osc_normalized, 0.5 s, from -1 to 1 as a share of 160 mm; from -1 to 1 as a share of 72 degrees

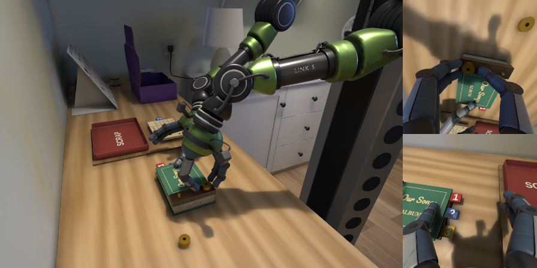R 545 40 52, 76 34 -56, 46 -88 9, 120, tips 0 -69 145, 12 68 147, -12 68 147. L 459 209 61, -7 -3 -100, 94 33 -8, 29, tips 0 24 145, 12 -23 146, -12 -22 146. Base. Camera 543 636 423, -15 -87 -47, -99 16 2

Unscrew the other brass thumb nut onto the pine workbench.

[0.000, 0.000, 0.000, 0.000, 0.000, 0.000, -0.86, 0.000, 0.000, 0.000, 0.000, 0.000, 0.000, 0.000, 0.000, 0.000, -0.011, 0.003, -0.006, 0.003, -0.008, 0.014, 0.76, 0.000, -0.027, -0.006, 0.000, 0.021, -0.006, 0.000, 0.022, -0.007, 0.000, 0.000, 0.000]
